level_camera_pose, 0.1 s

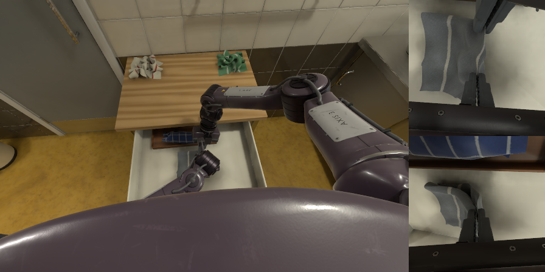R -15 718 313, -21 90 -37, 96 27 10, 4. L -9 718 228, -8 97 23, 99 6 11, 2. Base. Camera 787, 0 88 47, 100 0 0
R496679328479590463596527510004 L498679307492597523599506511002 B500500500

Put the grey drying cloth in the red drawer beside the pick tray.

R501683329476590463595530510004 L503683307489597523599509511003
